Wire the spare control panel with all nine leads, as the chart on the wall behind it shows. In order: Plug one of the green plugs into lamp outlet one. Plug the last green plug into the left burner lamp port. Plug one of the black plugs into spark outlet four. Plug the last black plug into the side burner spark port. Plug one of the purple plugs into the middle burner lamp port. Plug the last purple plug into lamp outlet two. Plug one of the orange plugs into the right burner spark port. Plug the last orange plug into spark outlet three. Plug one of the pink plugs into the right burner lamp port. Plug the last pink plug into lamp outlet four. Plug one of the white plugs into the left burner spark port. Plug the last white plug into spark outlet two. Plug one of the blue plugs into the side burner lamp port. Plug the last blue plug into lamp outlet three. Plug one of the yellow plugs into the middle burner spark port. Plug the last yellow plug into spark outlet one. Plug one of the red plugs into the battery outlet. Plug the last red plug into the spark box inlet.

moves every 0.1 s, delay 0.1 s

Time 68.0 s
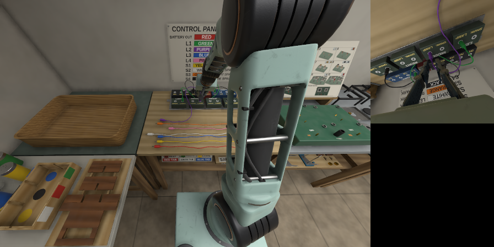C549 R523612405498585553401491511021e520507293

R499481487490512512500
R500480487491512512500
R499481487491511512500
R496483486490511512500
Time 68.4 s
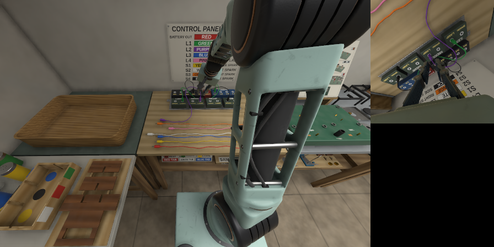C549 R523604399491590542408476530021e522505289

R491486486490511512500
R486491487491512512500
R482498488491511511500
R480502489490511511500
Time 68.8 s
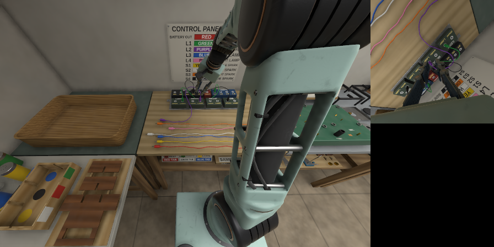C549 R517600394481593532420466549021e523505289

R479505489490511512500
R480506489491511512500
R479507488491511512500
R480508489491511512500
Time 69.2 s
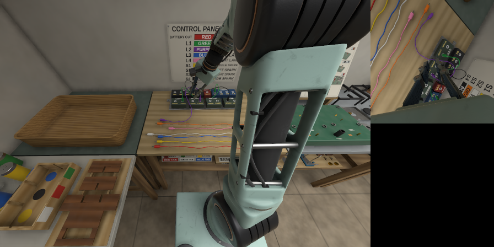C549 R508602389469592523436462567021e522505291

R480508489491512512500
R481508490491512512500
R480508489491511512500
R481509490491511512500
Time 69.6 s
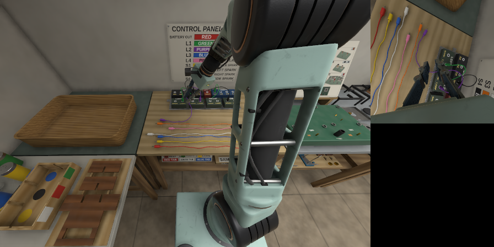C549 R499605384456588518456462581021e522506292

R480509489491511512500
R481509490491511512500
R481509490491511512500
R482510490491511512500
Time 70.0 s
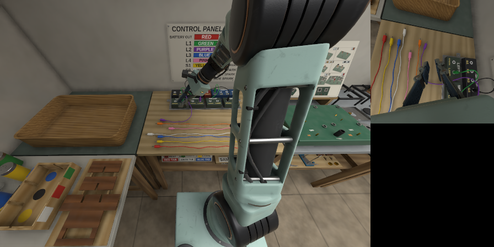C549 R491609380443581515478468592021e522507294

R482512490491511512500
R484514491491512512500
R485516492491512512500
R487517493491511512500e496507514
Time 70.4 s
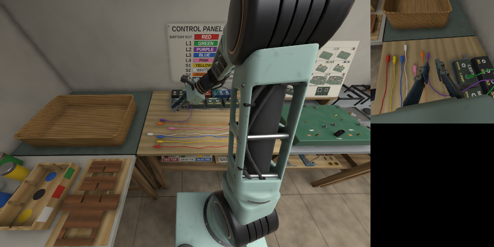C549 R483615376432572516500479598021e522508298

R489519494491511512500
R491520496491511511500
R493521497491511511500
R496521498492509509500
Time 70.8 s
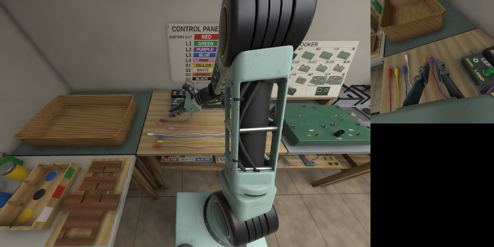C549 R479624374423561519519494598021e522513306

R498518499495506507500
R500513500498504504500
R500506500
hold
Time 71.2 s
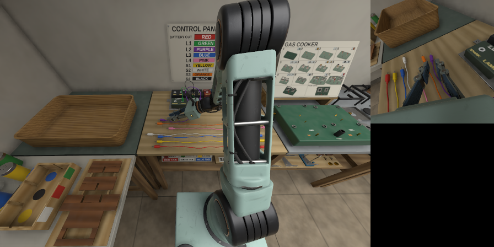C549 R478630374421557521526500597021e522516311

hold
hold
R488503502499499500500
R476506505
R473512506
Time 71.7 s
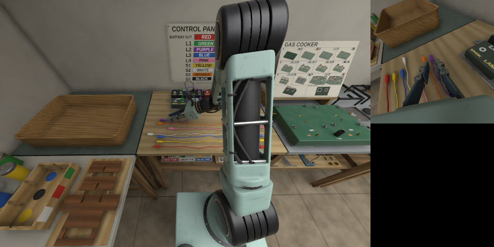C549 R475630375420557520525501597021e520518313

R478515504
R487514502
R496510501
R500505500
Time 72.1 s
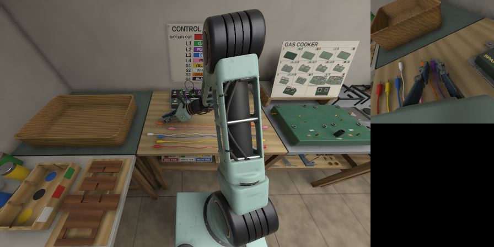C549 R467636376421557520525501597021e518521316

hold
R501502500500499499500
hold
hold
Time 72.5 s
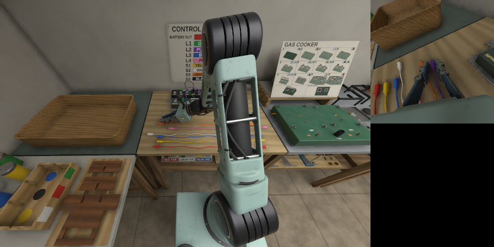C549 R467636376420557520524500597021e517521317

R501502500500501500490
R501502500500501500490
R501502500500500499481
hold
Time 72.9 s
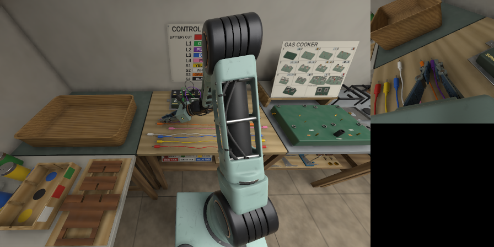C549 R467637376420557520525500597013e517521317

hold
hold
R501500501
R502490501501499498500
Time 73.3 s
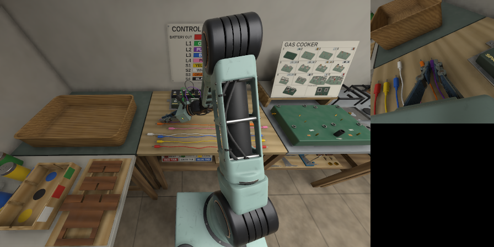C549 R467637376420557520524500597012e518521317

R503479502503496496500
R507470504506493493500
R514467508508490490500
R520469512508489489500
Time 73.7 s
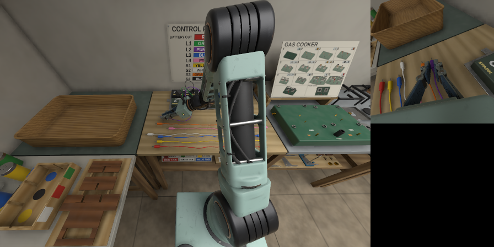C549 R470627378424562518517492598012e519514308

R524475515508489489500
R527478517509489489500
R528478518509489489500
R528478517508489489500
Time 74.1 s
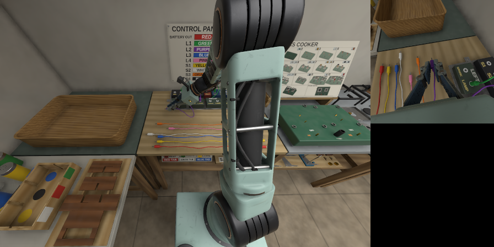C549 R481616384433573514497478598012e520512304

R528479517508489489500
R528479518509489489500
R529479518509489489500e498500500
R529481518509489489500
